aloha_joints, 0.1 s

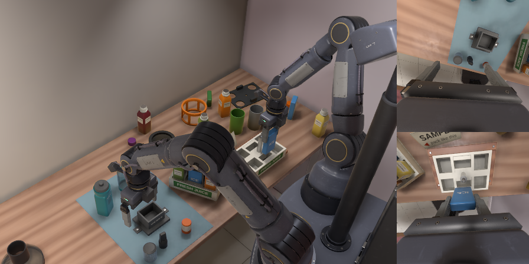R joints 14 21 -5 123 -33 33 20, 348 -314 926, 0 0 -100, -20 -98 0, 54. L joints -6 37 -13 94 -16 49 6, 498 252 961, 0 0 -100, 0 -100 0, 110. Torso joints 576. Base. Camera -95 878 2092, 39 -61 -68, -82 -57 4
[-0.104, 0.640, -0.235, 1.642, -0.279, 0.862, 0.097, 1.00, 0.246, 0.375, -0.094, 2.154, -0.572, 0.573, 0.346, 0.49, 0.576, 0.000, 0.000, 0.000]

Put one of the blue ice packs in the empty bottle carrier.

[-0.104, 0.640, -0.235, 1.642, -0.279, 0.862, 0.097, 1.00, 0.262, 0.430, -0.109, 2.136, -0.589, 0.528, 0.346, 0.45, 0.576, 0.000, 0.000, 0.000]
